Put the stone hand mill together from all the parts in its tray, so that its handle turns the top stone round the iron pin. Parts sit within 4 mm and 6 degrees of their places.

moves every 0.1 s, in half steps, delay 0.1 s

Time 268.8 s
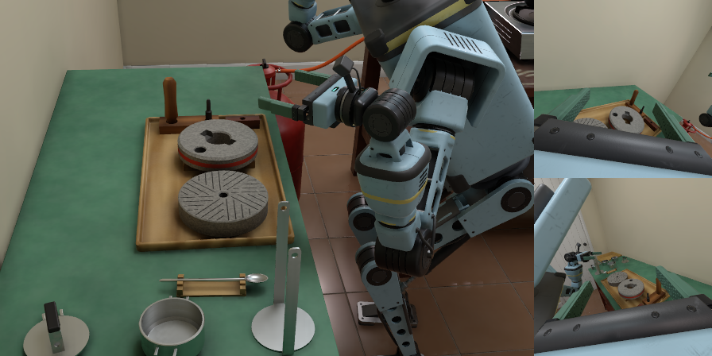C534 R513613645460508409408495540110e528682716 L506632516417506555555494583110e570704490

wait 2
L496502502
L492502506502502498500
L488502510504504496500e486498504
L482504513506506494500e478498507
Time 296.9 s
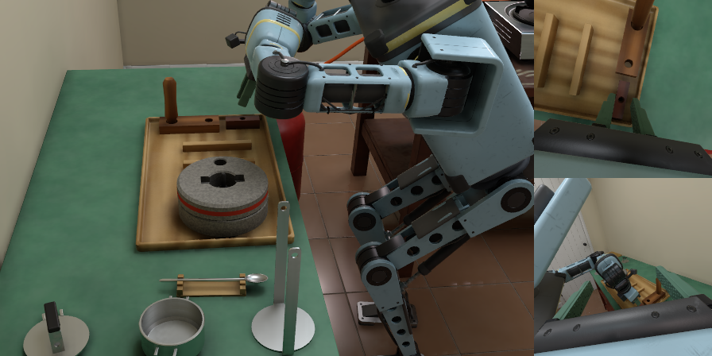C534 R513613645460508409408495540110e528682716 L486683600462593495488500599028e508638526

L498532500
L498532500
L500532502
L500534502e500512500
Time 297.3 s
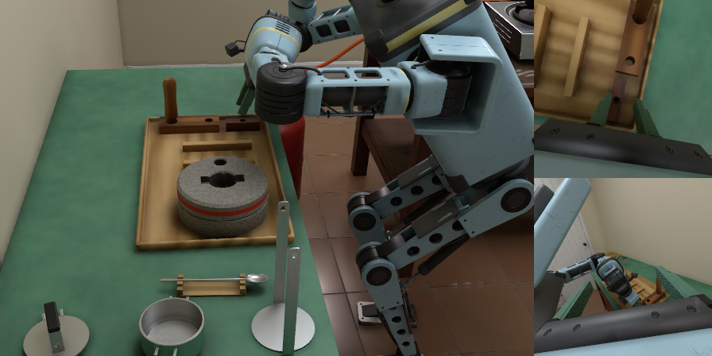C534 R513613645460508409408495540110e528682716 L485690600462593495487500599038e508641526

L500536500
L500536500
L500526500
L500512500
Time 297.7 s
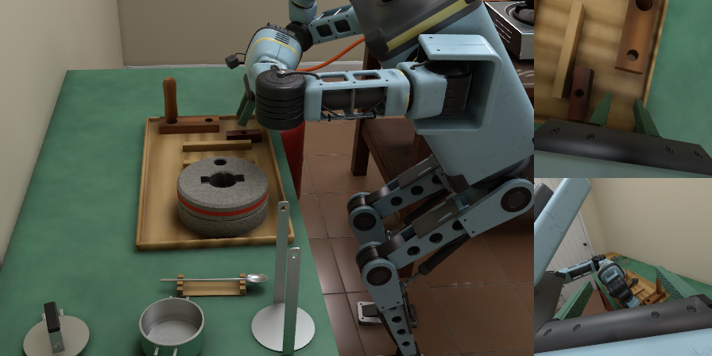C534 R513613645460508409408495540110e529682716 L486697600463593495487500599038e508645526

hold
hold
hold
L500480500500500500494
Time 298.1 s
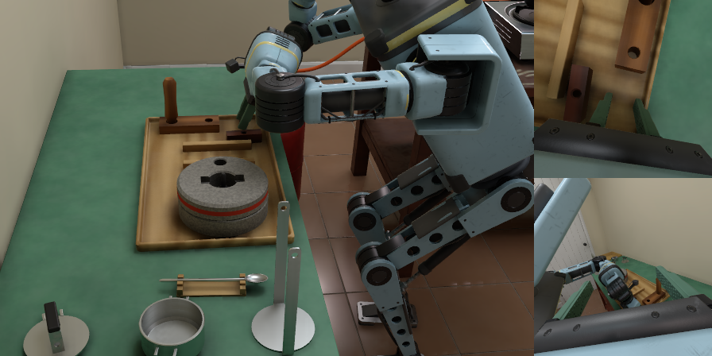C534 R513613645460508409408495540110e529682716 L486699600462593495488500599038e508645526

L500462498
L500460486
L501470470500496500500
L504484448500492500500
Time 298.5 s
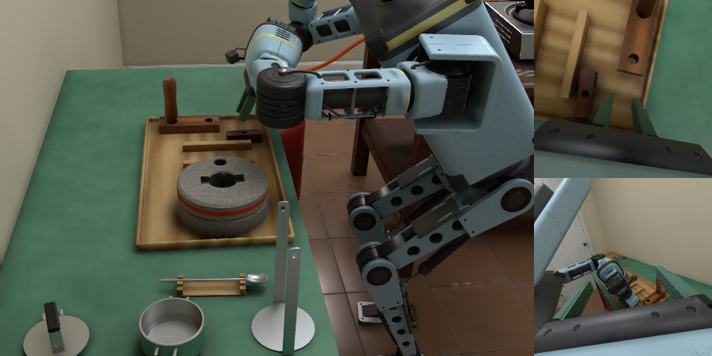C534 R513613645460508409408495540110e529682716 L486692599462593495487500599032e508642525

L504496432500492500500
L504508436500494500500
L505514452500496500500e517502455
L503512474
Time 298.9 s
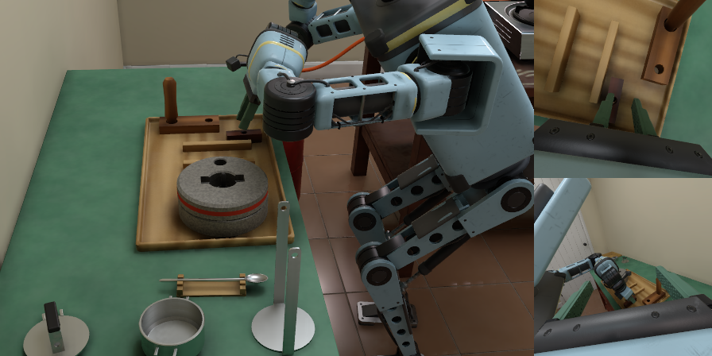C534 R513613645460508409408495540110e529682716 L487692586463593493482500598032e512642514

L502506488
hold
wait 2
L500502498
L500504496
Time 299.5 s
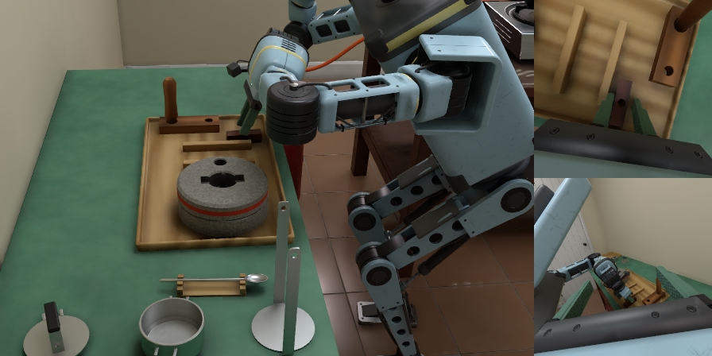C534 R513613645460508409408495540110e528682716 L487693583463593493482500598032e513642510

L500510496
L500516500
L502520500
L502518500
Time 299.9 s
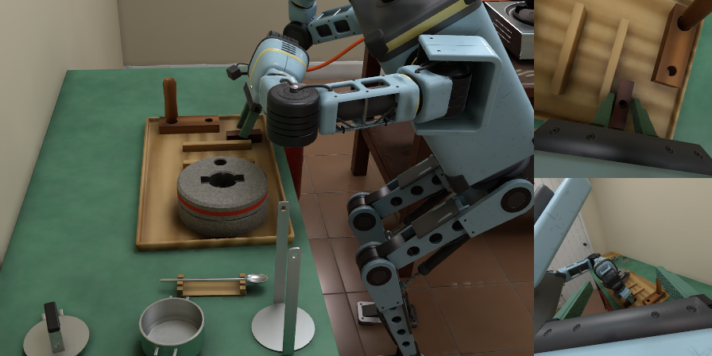C534 R513613645460508409408495540110e528682716 L487695583463593493482500598032e513644510

L500514500
L500510500
hold
hold
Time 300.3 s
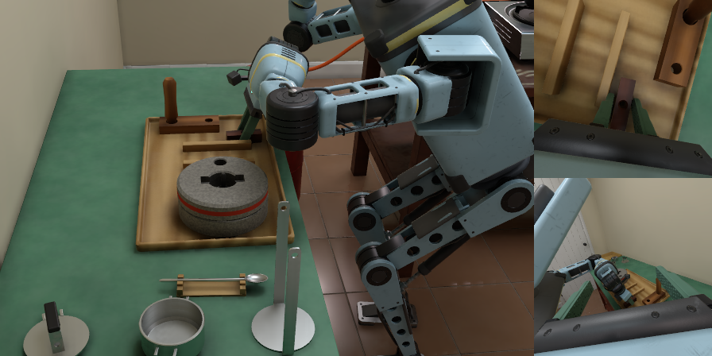C534 R513613645460508409408495540110e528682716 L487698583463593493482500598032e513645510

hold
L500500498500500500468
hold
hold
hold
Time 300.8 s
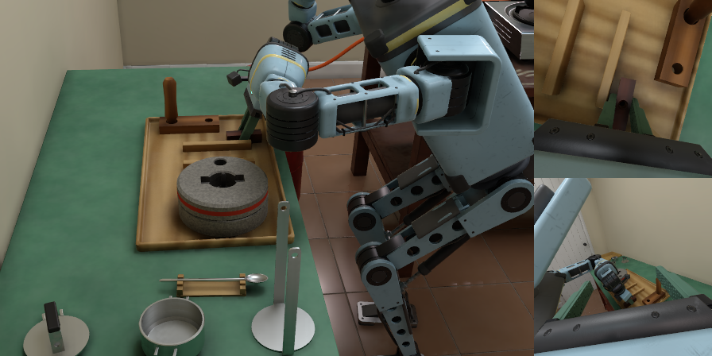C534 R513613645460508409408495540110e528682716 L487698583463593493482500598024e513645510

L500488500
L500468500
L498448490
L495438474
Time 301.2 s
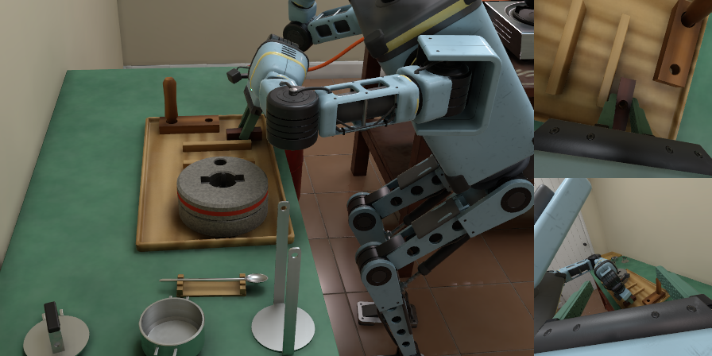C534 R513613645460508409408495540110e528682716 L487695582463593493482500598024e513644510

L495444450e525468455
L492458426e538474437
L489468410500502500500e552482422
L489474402
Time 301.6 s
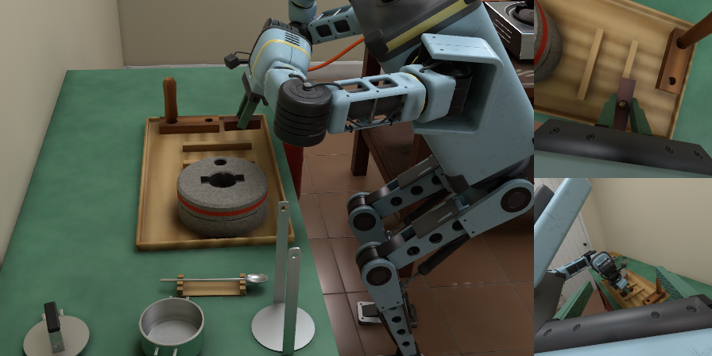C534 R513613645460508409408495540110e528682716 L486684572462592493482500598024e518638500

L489474400500502500500
L489478402
L489476402500502500500
L489476400
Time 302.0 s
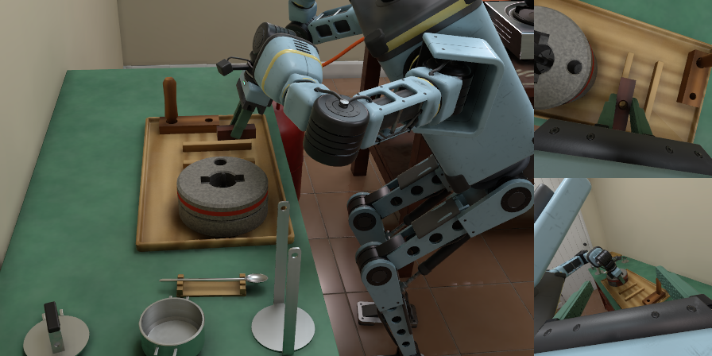C534 R513613645460508409408495540110e529682716 L484678551463593494484500599024e532637484

L489476400500502500500e569498450
L489476400e567494458
L489476404
L489478412498502500500
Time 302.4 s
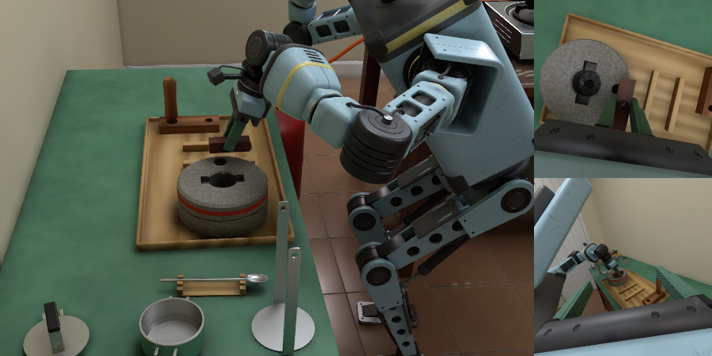C534 R513613645460508409408495540110e528682717 L481673530463593495485500599024e547637472

L492492428
L494510448
L495518470500500500500
L498516488
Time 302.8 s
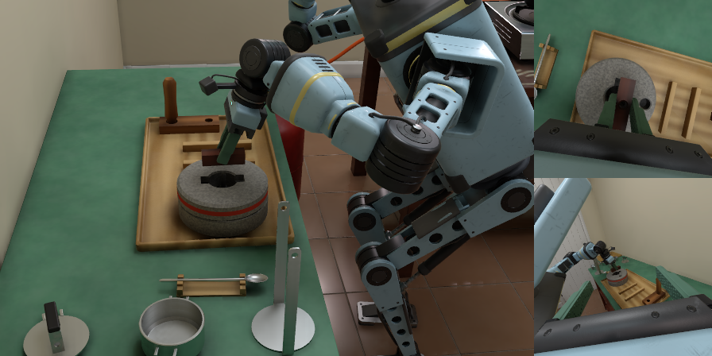C534 R513613645460508409408495540110e528682716 L480671514463593494486500599024e556638468

L500508498
L500504500
L500502500
hold
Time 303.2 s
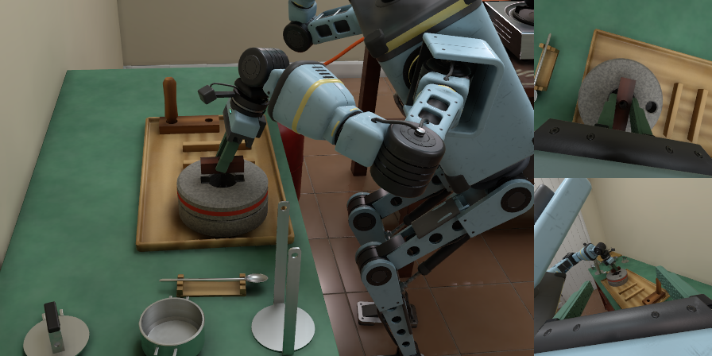C534 R513613645460508409408495540110e528682716 L479674512463593495486500599024e557639467

hold
hold
L500508502
L500516504
L500520504
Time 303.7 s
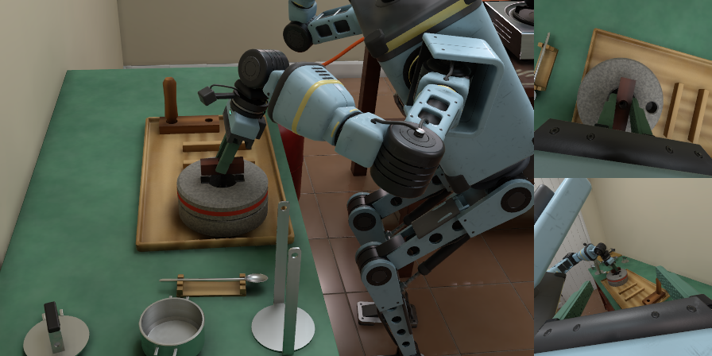C534 R513613645460508409408495540110e528682716 L479675513463593494486500599024e557639467

L500518502
L500514500
L500510498
L500508500
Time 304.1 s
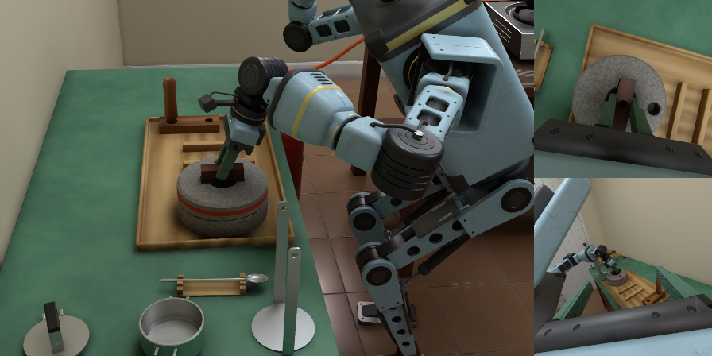C534 R513613645460508409408495540110e528682716 L479679513463593495486500599024e558640467

L500508500
hold
hold
hold
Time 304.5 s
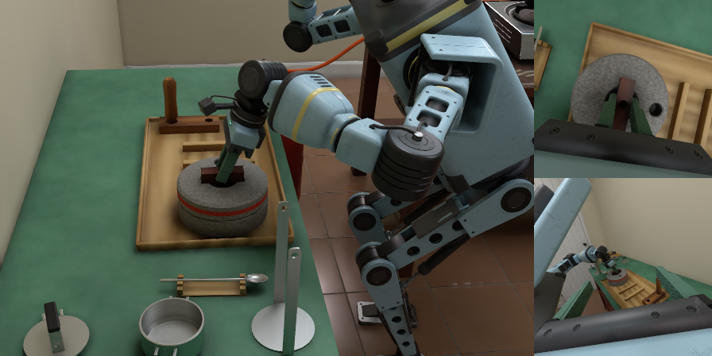C534 R513613645460508409408495540110e528682716 L479680513463593495486500599024e558641467

L500506500
L500514500
L500518500
L500516500
L500510500
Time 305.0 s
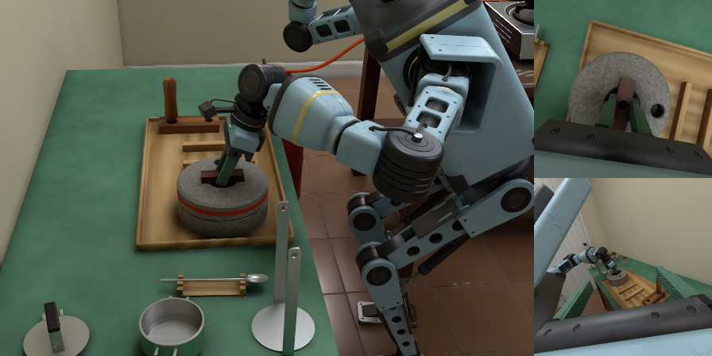C534 R513613645460508409408495540110e528682716 L479682513463593495486500599024e558642467

hold
hold
L500506500500500500510
L500506500500500500509
hold
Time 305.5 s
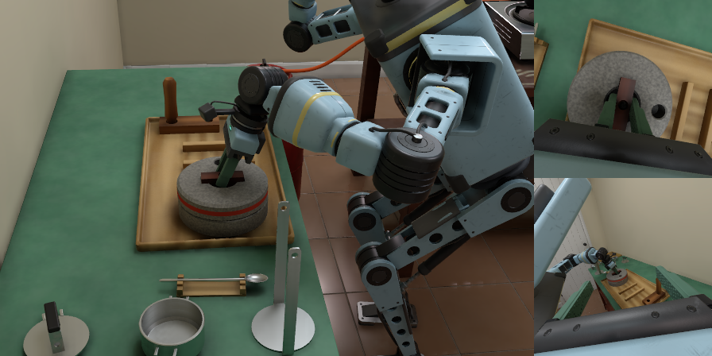C534 R513613645460508409408495540110e528682716 L479683513463593495486500599024e558642467

hold
L498488500
L498464502
L492450516500502500500e480478509
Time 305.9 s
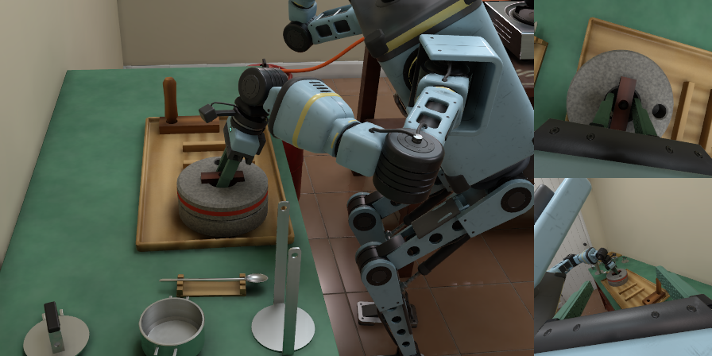C534 R513613645460508409408495540110e528682716 L479683513463593495486500599033e558642467

L483452539500506500500
L472462561500512500500
L462474581500514502500
L459482593500514502500
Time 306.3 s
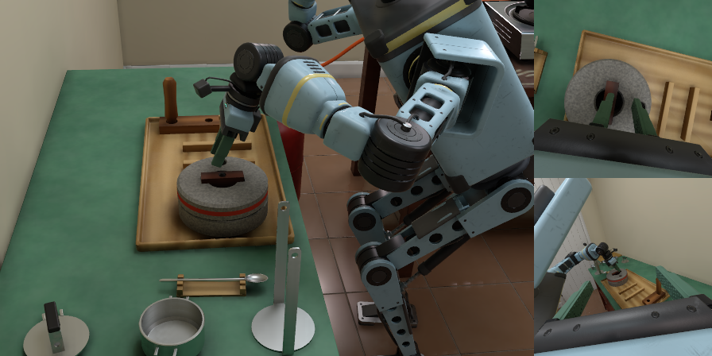C534 R513613645460508409408495540110e528682717 L476673520462593496491500600033e551638470

L457484595500516502500
L457484595500516500500e430484556
L457484595502516500500e434478562
L457482595502516502500
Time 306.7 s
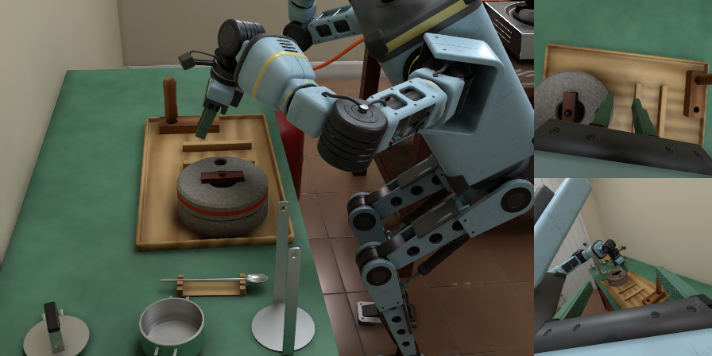C534 R513613645460508409408495540110e528682717 L467669541462592500502500600033e535635482

L457482595500516502500
L457484595500516502500
L457482595500516502500
L457482595500516502500
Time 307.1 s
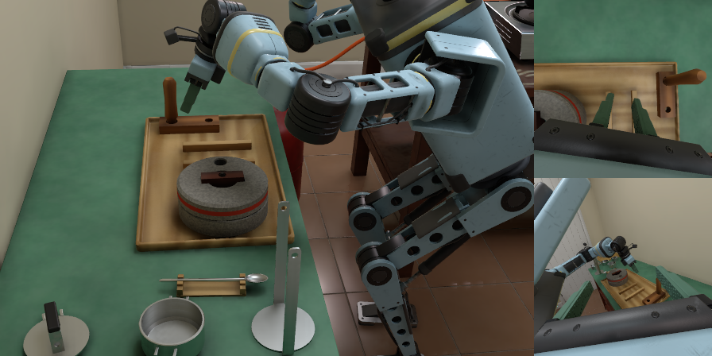C534 R513613645460508409408495540110e529682716 L457665561461592505514500599033e521632497

L457482597502516502500
L459482593502514502500
L459484591500514502500
L464486579500514502500
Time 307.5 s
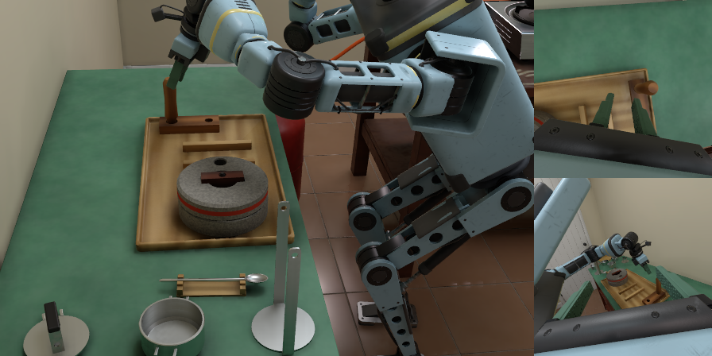C534 R513613645460508409408495540110e529682716 L448662582462592510525500597033e512630515

L474490559500510502500
L483492537502506502500
L493496518
L496498508
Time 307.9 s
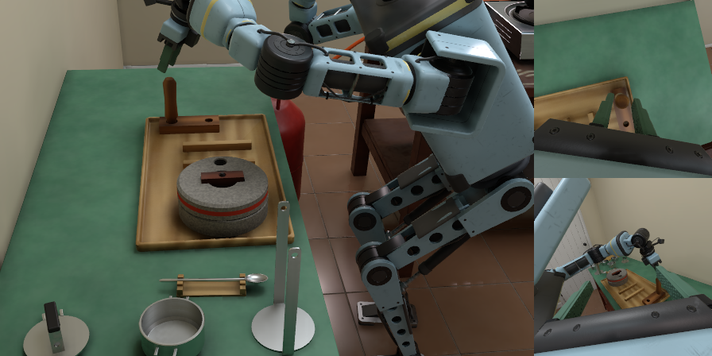C534 R513613645460508409408495540110e529682716 L442659595462592513532500595033e509628529

L498500502
hold
hold
L500514498500500500520
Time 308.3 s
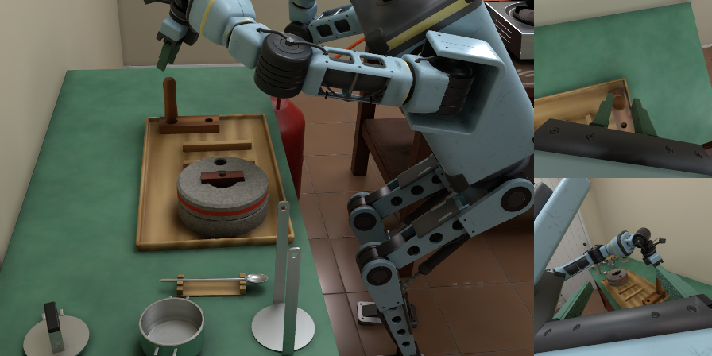C534 R513613645460508409408495540110e529682716 L441659596462591514533500594033e508628530

L500526498
L500534498
L498534500
L498534500
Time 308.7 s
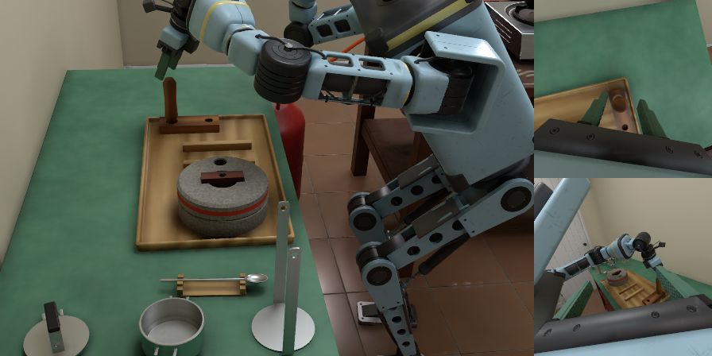C534 R513613645460508409408495540110e529682716 L441664596462591514533500594053e508630529

L500536500
L500540500
L500546500e500518492
L500548500e502516490
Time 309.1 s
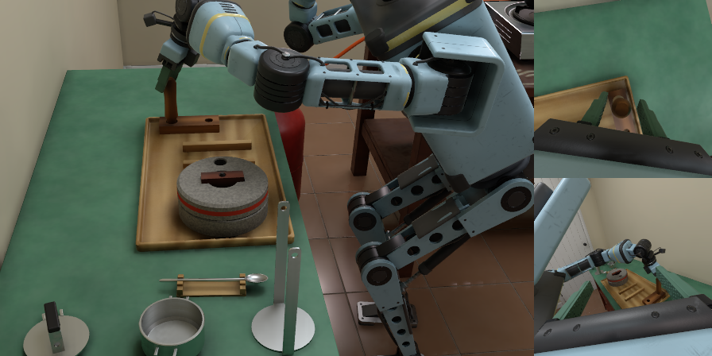C534 R513613645460508409408495540110e529682716 L441673596462591514533500594053e508635528

L500542500
L500526500
L500512500
hold
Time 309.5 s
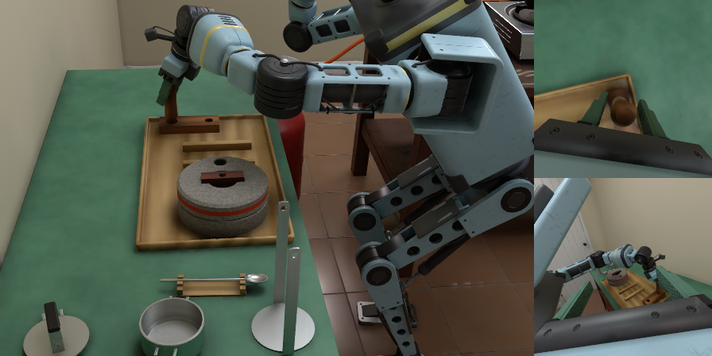C534 R513613645460508409408495540110e528682716 L441680596462591514533500594053e508638527

hold
hold
L500500500500500500460
L500500500500500500460
L500500500500500500460
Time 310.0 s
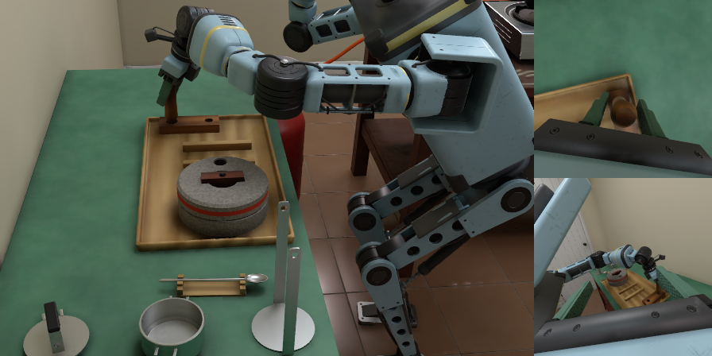C534 R513613645460508409408495540110e528682716 L441680596462591514533500594043e508638527

L502500500500500500465
hold
hold
L500488500
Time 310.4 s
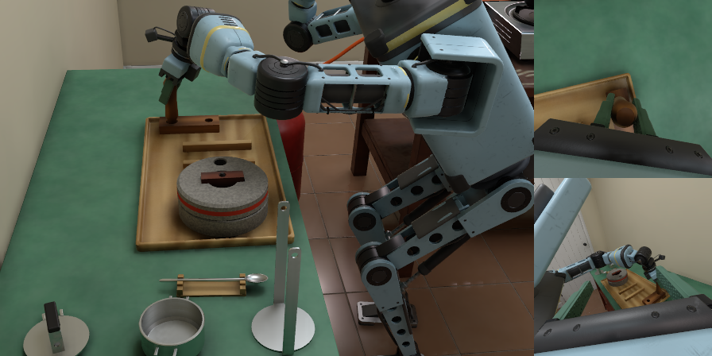C534 R513613645460508409408495540110e528682716 L441680596462591514533500594031e508638527

L500466500
L502444494
L508436484500498500500
L519444459498492500500
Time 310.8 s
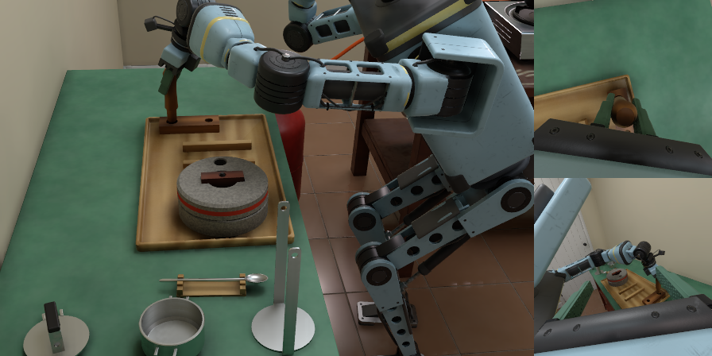C534 R513613645460508409408495540110e528682716 L442672595461591514533500595031e508635527

L534460433500486500500
L543472413500482500500
L547476403500480500500
L549480401500480500500
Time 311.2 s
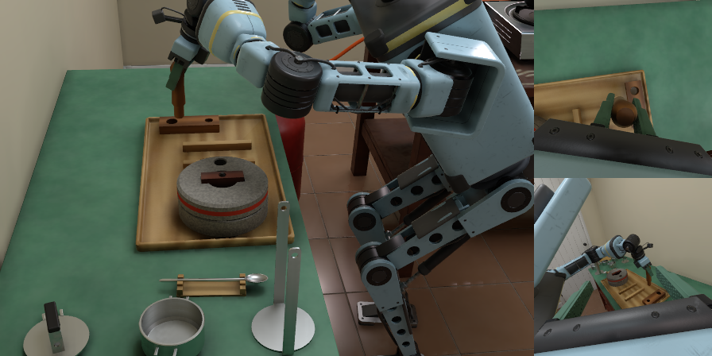C534 R513613645460508409408495540110e528682716 L449664580460591509522500597031e512631515

L549480401500480498500
L549478401498480498500
L551478400498480500500e556488426
L551480400500480500500
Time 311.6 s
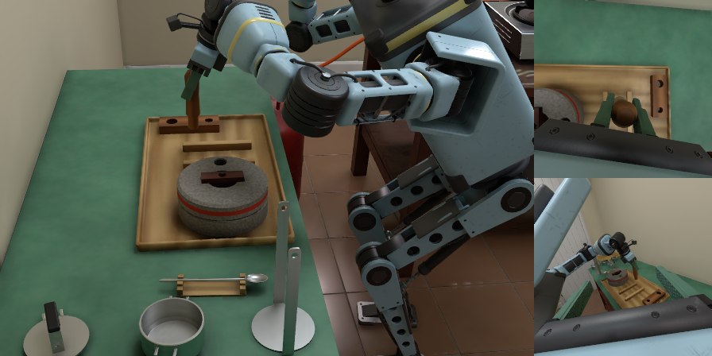C534 R513613645460508409408495540110e528682716 L460659559459591503508500600031e522630497

L551480398500480498500
L547480403500480498500
L545482411500482500500
L536494429498486500500
